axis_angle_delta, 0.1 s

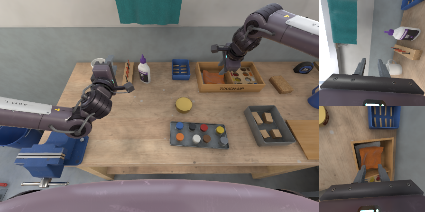R 661 -299 134, 35 0 -93, 93 -1 35, 36. L 567 177 244, 99 -1 -11, -11 0 -99, 36. Base. Head 0 56. Camera 128 0 608, 55 0 -83, 0 -100 0

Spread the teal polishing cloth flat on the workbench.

right position: -0.4 1.0 2.0; rotation: 0.00 -1.00 0.00 9.0
left position: 0.5 -0.3 0.1; rotation: 0.01 -1.00 0.00 2.9
base: 0.0 0.0 0.0
